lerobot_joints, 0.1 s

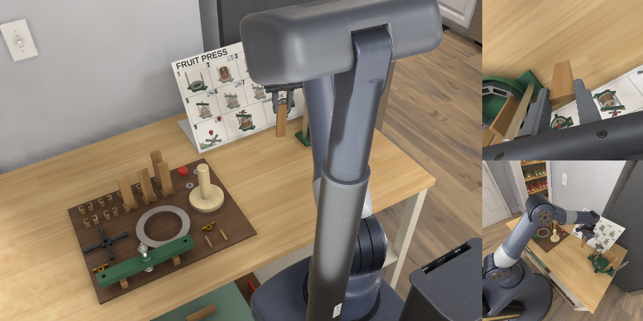R joints 20 51 56 1 70 -4, 612 -195 198, 4 0 -100, 28 96 1, 29. Torso joints 546. Base. Camera -340 419 1041, 65 -32 -68, -48 -88 -4
{"j1.pos": 19.9, "j2.pos": 51.4, "j3.pos": 56.3, "j4.pos": 1.0, "j5.pos": 70.3, "j6.pos": -4.0, "grip.pos": 26, "t1.pos": 546.5, "forward.pos": 0.0, "left.pos": 0.0, "turn_left.pos": 0.0}

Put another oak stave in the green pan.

{"j1.pos": 25.8, "j2.pos": 53.3, "j3.pos": 52.3, "j4.pos": 1.2, "j5.pos": 73.2, "j6.pos": -8.5, "grip.pos": 16, "t1.pos": 546.5, "forward.pos": 0.0, "left.pos": 0.0, "turn_left.pos": 0.0}
